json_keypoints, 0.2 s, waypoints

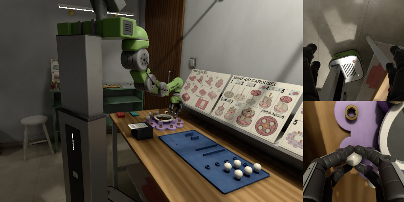R 650 -139 57, 0 0 -100, -86 51 0, 0, tips 20 -6 145, 18 9 147, -18 9 146, -18 -10 147. L 269 564 151, 0 0 -100, 95 -31 0, 126, tips 18 74 147, 18 -74 147, -18 -74 147, -18 74 147. Base. Camera -664 -861 539, 78 57 -25, 60 -80 4
{"right": {"points": [649.9, -139.2, 177.5, 658.6, -144.1, 57.5, 641.4, -133.8, 57.5], "thumb": [19.8, -5.7, 144.6], "index": [18.4, 9.1, 146.9], "middle": [-18.4, 9.4, 146.1], "ring": [-18.4, -9.8, 147.1]}, "left": {"points": [269.7, 563.5, 270.6, 338.9, 541.1, 150.4, 200.0, 586.5, 150.8], "thumb": [18.4, 74.0, 146.6], "index": [18.4, -74.1, 146.5], "middle": [-18.4, -74.1, 146.5], "ring": [-18.4, 74.1, 146.5]}, "base": [0.0, 0.0, 0.000]}

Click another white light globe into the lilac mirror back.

{"right": {"points": [651.0, -139.1, 182.2, 659.8, -144.2, 62.2, 642.6, -134.0, 62.2], "thumb": [18.8, -13.2, 145.1], "index": [18.4, 9.7, 143.9], "middle": [-18.4, 10.9, 144.2], "ring": [-18.4, -9.8, 144.1]}, "left": {"points": [269.5, 563.7, 270.6, 338.9, 541.2, 150.5, 200.0, 586.6, 150.7]}, "base": [-0.2, -0.1, -0.001]}
